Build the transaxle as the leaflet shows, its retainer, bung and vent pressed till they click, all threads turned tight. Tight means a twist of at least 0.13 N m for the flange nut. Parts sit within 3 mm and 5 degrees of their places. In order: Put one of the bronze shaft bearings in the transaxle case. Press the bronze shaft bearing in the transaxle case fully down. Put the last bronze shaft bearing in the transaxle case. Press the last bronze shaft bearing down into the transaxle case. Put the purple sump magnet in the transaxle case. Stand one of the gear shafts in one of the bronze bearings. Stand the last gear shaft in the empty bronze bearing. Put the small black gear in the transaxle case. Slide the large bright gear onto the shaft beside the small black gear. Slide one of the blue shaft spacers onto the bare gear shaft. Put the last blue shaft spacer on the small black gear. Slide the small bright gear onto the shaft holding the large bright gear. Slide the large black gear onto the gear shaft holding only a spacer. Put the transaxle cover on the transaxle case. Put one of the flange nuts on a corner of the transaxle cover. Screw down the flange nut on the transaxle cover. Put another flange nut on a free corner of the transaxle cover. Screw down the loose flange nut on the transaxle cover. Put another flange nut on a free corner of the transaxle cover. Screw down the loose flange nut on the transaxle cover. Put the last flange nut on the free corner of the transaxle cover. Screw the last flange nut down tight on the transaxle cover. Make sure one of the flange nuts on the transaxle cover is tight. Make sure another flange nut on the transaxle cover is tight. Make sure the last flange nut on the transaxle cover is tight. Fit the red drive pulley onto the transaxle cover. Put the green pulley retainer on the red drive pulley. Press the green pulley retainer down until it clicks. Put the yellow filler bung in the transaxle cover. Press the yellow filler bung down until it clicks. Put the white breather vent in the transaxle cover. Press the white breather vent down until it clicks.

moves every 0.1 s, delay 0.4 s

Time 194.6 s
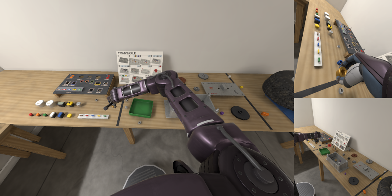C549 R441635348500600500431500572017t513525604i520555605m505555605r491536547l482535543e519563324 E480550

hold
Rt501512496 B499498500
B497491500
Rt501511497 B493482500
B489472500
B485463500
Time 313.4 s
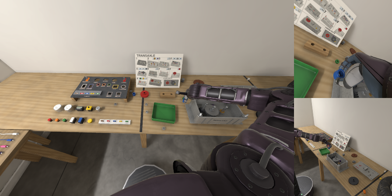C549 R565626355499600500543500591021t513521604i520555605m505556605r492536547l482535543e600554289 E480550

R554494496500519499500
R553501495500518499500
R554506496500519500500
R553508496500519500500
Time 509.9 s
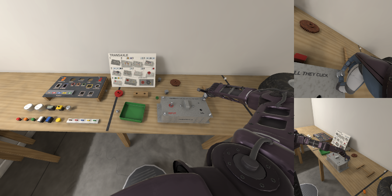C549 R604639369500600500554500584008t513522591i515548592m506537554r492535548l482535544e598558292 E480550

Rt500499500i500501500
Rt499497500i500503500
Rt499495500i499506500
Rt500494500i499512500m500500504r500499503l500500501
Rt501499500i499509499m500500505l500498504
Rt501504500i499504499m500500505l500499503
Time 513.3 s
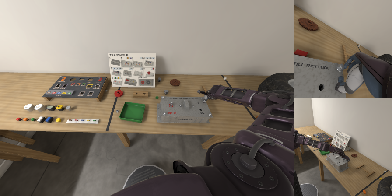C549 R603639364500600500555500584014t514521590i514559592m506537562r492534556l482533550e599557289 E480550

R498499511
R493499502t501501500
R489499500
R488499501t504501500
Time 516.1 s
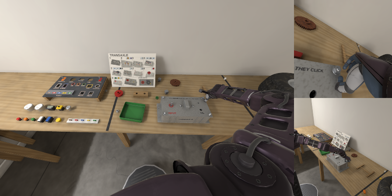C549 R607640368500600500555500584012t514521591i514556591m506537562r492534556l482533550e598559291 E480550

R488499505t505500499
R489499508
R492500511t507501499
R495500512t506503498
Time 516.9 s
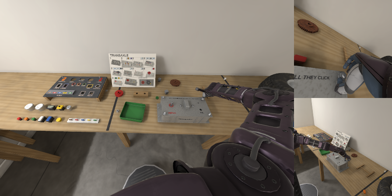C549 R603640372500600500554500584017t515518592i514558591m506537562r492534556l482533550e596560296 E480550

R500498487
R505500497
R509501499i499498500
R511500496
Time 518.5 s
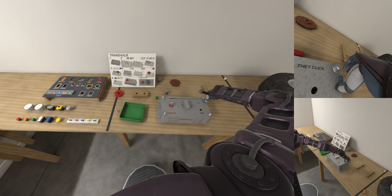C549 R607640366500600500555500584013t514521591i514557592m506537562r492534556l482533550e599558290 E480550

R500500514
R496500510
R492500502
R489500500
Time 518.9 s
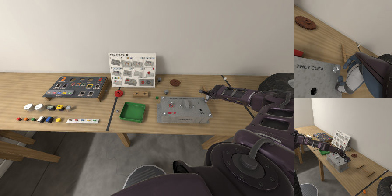C549 R607640366500600500555500584013t514521591i514558592m506537562r492534556l482533550e599558290 E480550

R488499502t504499500
R488499505t505499500
R489500508t506500500
R492500511t507501499
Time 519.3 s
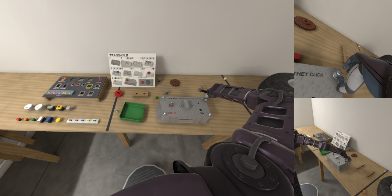C549 R606640369501600500555500584013t511522590i514558592m506537562r492534556l482533550e596559293 E480550

R496501511t505502498
R493500504t503503498
R487499493t500503498
R488497484t498501500
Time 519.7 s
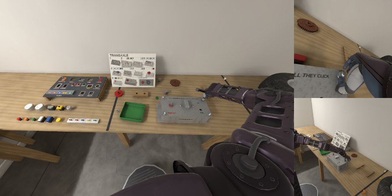C549 R603640371500600500554500584016t513518592i514558592m506537562r492534556l482533550e596560295 E480550

R493497481t497500500
R500499488
R505500497
R509501499
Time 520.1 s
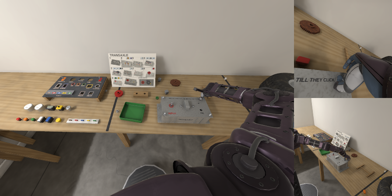C549 R599640370500600500555500584013t517521590i514558592m506537562r492534556l482533550e595560294 E480550

R511500497i499500500
R511500493
R508500490
R503500489
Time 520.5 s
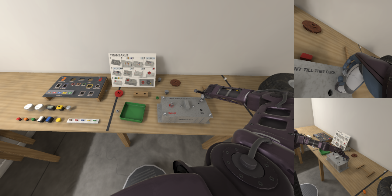C549 R600640367500600500554500584013t515521590i515557592m506537562r492534556l482533550e598559291 E480550

R501500490
R506501497
R511501506i500497499
R510501514
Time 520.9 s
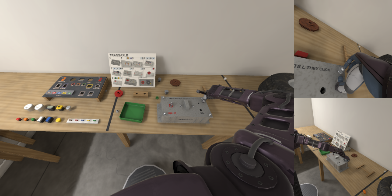C549 R603640365500600500555500584014t515521590i514560592m506537562r492534556l482533550e599558290 E480550

R504501517i500500499
R497500510i500501500
R493499502
R490499500
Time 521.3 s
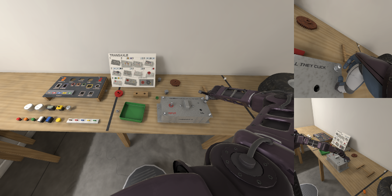C549 R606640366500600500555500584013t515521590i514557591m506537562r492534556l482533550e599558290 E480550

R488499502
R488499505t504500500
R490499508t505501500
R493499510e494500508
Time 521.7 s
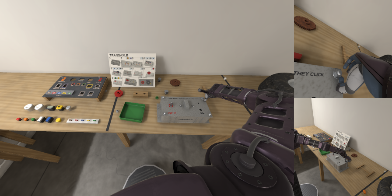C549 R606641369500600500555500584014t512521590i514558591m506537562r492534556l482533550e597560293 E480550

R496500511t505503499e493499510
R492500505t503504498e497499505
R488500494t501504498
R489498484t499501499
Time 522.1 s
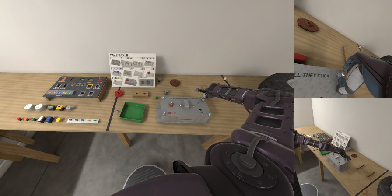C549 R603640371500600500554500584016t513518592i514558591m506537562r492534556l482533550e596560295 E480550

R493497481t498500500
R500498488t498499500
R504500497
R509500499t499499500
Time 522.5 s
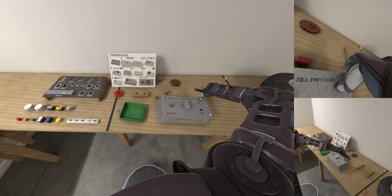C549 R600641370500600500555500584013t517522590i514558591m506537562r492534556l482533550e595559294 E480550

R511500497
R511500493i499500501
R507500490
R503500489
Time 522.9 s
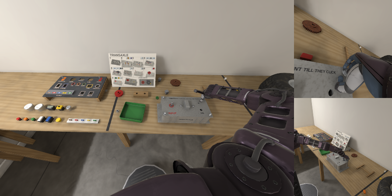C549 R600640367500600500554500584013t515521590i515558591m506537562r492534556l482533550e598558292 E480550

R501501490i500497500
R506501497
R511501506
R510501514
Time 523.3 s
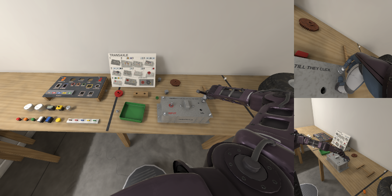C549 R603640366500600500554500584015t514521590i514560592m506537562r492534556l482533550e598558291 E480550

R505501517i500501500
R498500510
R493499502t501501500
R490499500
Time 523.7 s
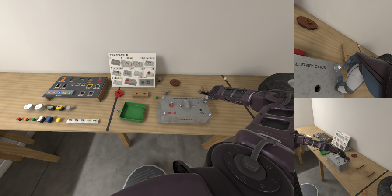C549 R606640366500600500555500584014t514521590i514557592m506537562r492534556l482533550e599558290 E480550

R488499501t503501500
R488499504t504501500
R490499508t505501500
R493500511t506502499
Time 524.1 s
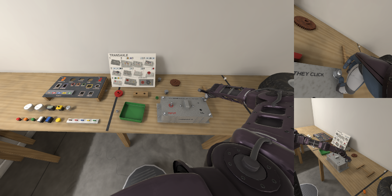C549 R606641369500600500555500584014t512521590i514558592m506537562r492534556l482533550e596559293 E480550

R495501511
R492501505
R488499495t501504498
R488497484t499501500
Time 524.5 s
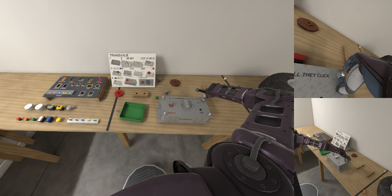C549 R603641371500600500555500584016t511519592i514558592m506537562r492534556l482533550e596560295 E480550

R493497480t498500500
R500499487
R505500497t498499500
R509501499
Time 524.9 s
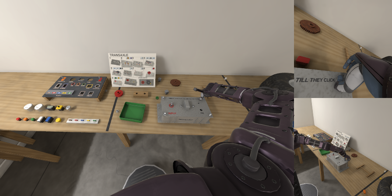C549 R600641371500600500555500584013t517522590i514558592m506537562r492534556l482533550e595560294 E480550

R511500497
R511500493m499500501
R508500490i499498499
R503501489
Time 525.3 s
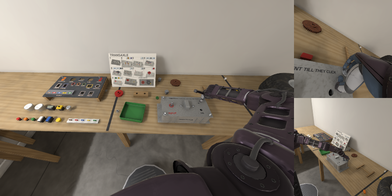C549 R599640367500600500554500584013t515522590i515558592m506537562r492534556l482533550e598558292 E480550

R501501490
R506501498
R511501505i500497500
R509500505
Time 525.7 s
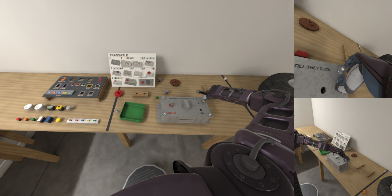C549 R603640365500600500555500584014t514521590i514560592m505537562r492534556l482533550e598558290 E480550

Ri500500501
R500499500i500501500
hold
hold
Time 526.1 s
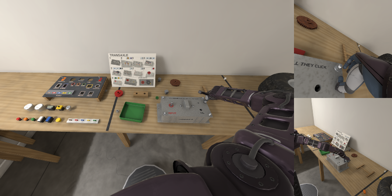C549 R606641366500600500555500584013t514521590i514557591m505537562r492534556l482533550e599558290 E480550

hold
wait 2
R500500508
R500500515
R496499511
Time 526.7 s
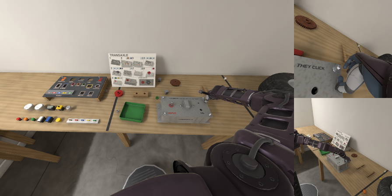C549 R607641366500600500555500584014t514521590i514558591m505537563r492534556l482533550e599558290 E480550

R492499503
R490499500t503501500
R488499502t505500500
R487499505t506500500
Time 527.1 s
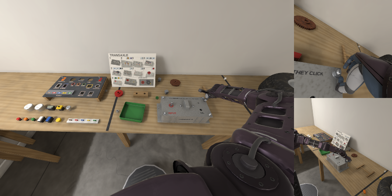C549 R607641369500600499555500584014t512520591i514558591m505537563r492534556l482533550e597559293 E480550

R488499509t507501500
R493499511t507502499
R496500511
R492500504t503505497
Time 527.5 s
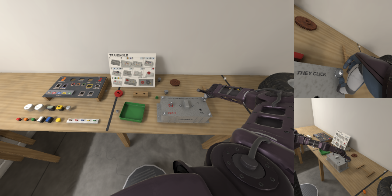C549 R604641370501600500555500584015t511520591i514558591m505537563r492534556l482533550e596560294 E480550

R487500494
R488499484t499502499
R493498480t497500501
R501500486t497499501m501500500
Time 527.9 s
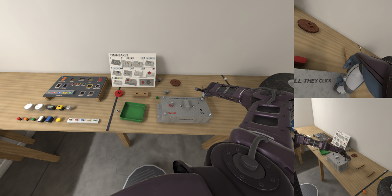C549 R603641373500600500554500584016t516518591i514558591m505537563r492534556l482533550e595561296 E480550

R506502496
R509502499t499499500
R511502497m500500501
R512501493m500500502
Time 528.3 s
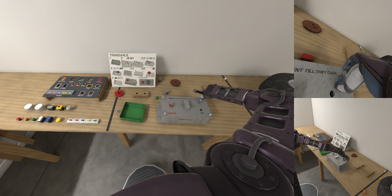C549 R599640367501600500555500584013t516522590i514558591m505537562r492534556l482533550e598559292 E480550

R510501490
R504501488i499498500
R501500489
R505500498m500500499
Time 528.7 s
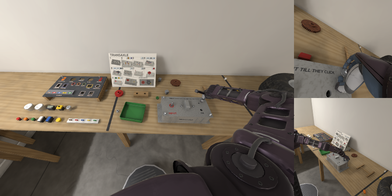C549 R602641367500600500554500584014t515521590i515559592m506537561r492534556l482533550e598559291 E480550

R511501507i500497501
R510500515i500499500
R505499517e490503514
R497499511i500501500
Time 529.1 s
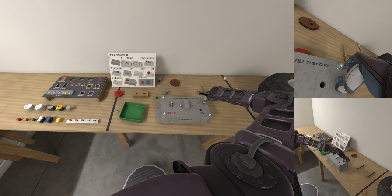C549 R604641364500600500555500584014t514521590i514559591m506537563r492534556l482533550e599558289 E480550

R493498503i500501500
R489499500
R488499502t504501500
R487499505t505500500
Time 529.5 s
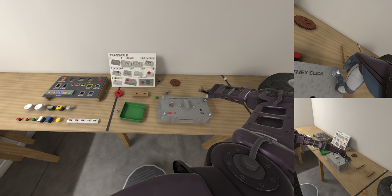C549 R607641369500600499555500584014t512520591i514557592m506537562r492534556l482533550e597559293 E480550

R489499509t507501499
R491499511
R491500512t511502498
R485500508t512504498
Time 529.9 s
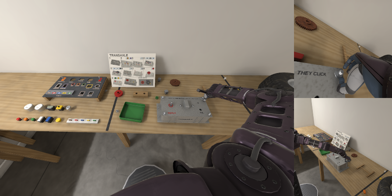C549 R605641370501600500555500584014t510520591i514558592m506537562r492534556l482533550e596559294 E480550

R479501501t514505497
R481500492t514506496
R493500483t501502499
R502499486t496499501
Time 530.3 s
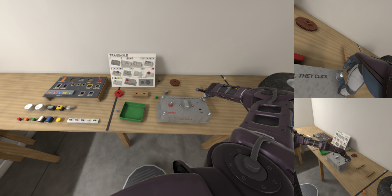C549 R604641372501600499555500584017t506518592i514558592m506537562r492534556l482533550e595560297 E480550

R507500494t494498502m499500501
R509502499
R510502497m499500502
R510502493m500500502
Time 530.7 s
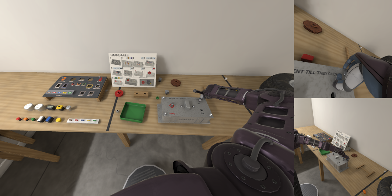C549 R599640367501600500554500584012t519523589i514558592m506537561r492534556l482533550e598559292 E480550

R511502489
R511502486m500501502
R511502485i498498500m500501502
R517502490
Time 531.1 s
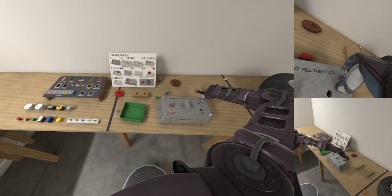C549 R601640367500600500554500584013t515521591i515558591m505536561r492534556l482533550e599558292 E480550

R523502496i497494499
R522502496i497494499m501500501
R506500500m501500499
Ri499500500m500500499
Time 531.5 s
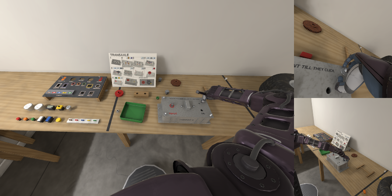C549 R602640365500600501553500585016t514521591i516563593m505537563r492534556l482533550e600558289 E480550

Ri500501500
hold
Ri500501500
R500496498t499496500i499504500
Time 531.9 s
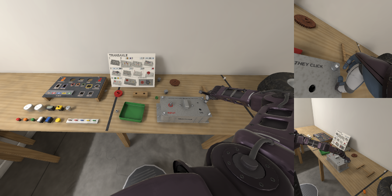C549 R607641366500600500554500584013t514521591i514556592m506537563r492534556l482533550e598558291 E480550

R499489499
R499483499
R499481499i500501500
R499482499
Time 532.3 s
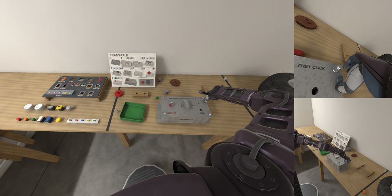C549 R607641366500600500555500584014t514521591i514558592m505537563r492534556l482533550e599558290 E480550

R499485499
R499491499
hold
hold
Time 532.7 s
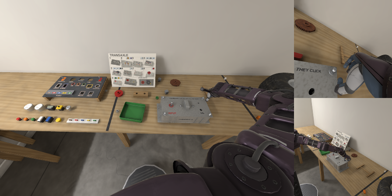C549 R607634366500600500555500584019t513517591i514561592m505537563r492534556l482533550e600556288 E480550

hold
R499492500t500499500i500501500
R499485500
R499485499
R499489499
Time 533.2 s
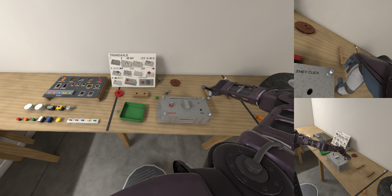C549 R607631366500600500555500584019t513517591i514561592m505537563r492534556l482533550e601555286 E480550

R499492500
R499495500
hold
hold
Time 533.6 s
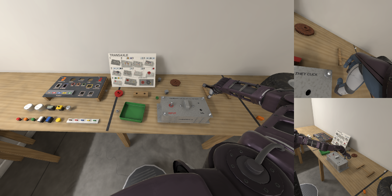C549 R607627366500600500555500584020t513516591i514562592m505537563r492534556l482533550e602554285 E480550

hold
B501503500
B502512500
B505525500
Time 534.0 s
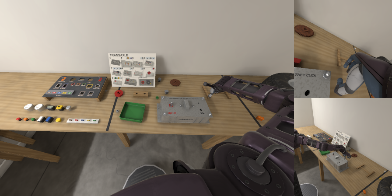C549 R607625366500600500555500584020t513516591i514562592m505537563r492534556l482533550e603553284 E480550

R495497498500500500500 B508537500
B510548500
B511556500
B512561500
